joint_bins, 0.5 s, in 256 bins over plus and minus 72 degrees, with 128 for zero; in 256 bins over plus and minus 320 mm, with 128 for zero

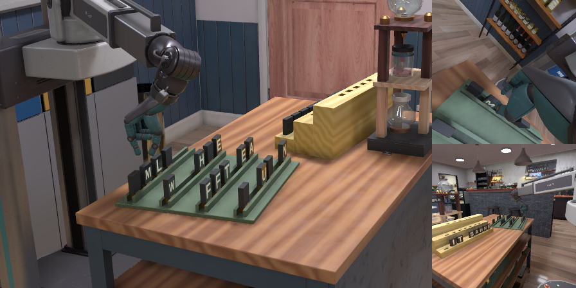R joints 35 82 171 -23 -108 138, 477 -399 106, 5 0 -100, -99 -9 -5, 6, tips 16 30 121, 16 65 122, 6 36 86, -9 31 78, -18 32 70. Torso joints 700. Camera 1321 -1745 664, -42 85 -33, 90 42 -5

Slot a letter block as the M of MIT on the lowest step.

128 127 128 128 129 128 24 128 125 129 127 131 128 128 128 129 128 128 129 128 128 128 128
